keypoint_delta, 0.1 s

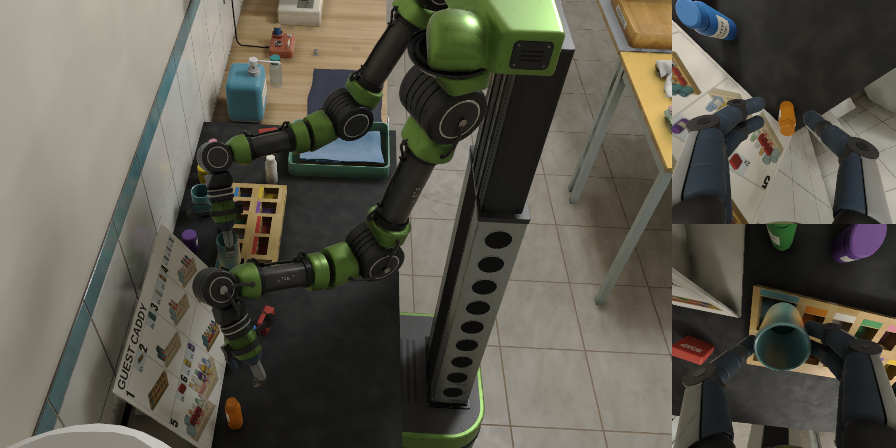R -244 1301 1109, -1 100 0, -26 0 96, 48, tips 0 -36 145, 12 30 147, -12 29 146. L -160 1270 727, 0 100 1, 67 0 -74, 43, tips 0 30 146, 12 -29 147, -12 -30 147. Base. Camera 1416, 2 74 67, 100 -2 0

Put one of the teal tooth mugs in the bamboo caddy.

R501500488496500514503500485t500511498i500490498m500491498 L500500500497500504503500497t500499500i500501500m500501500 B500500500
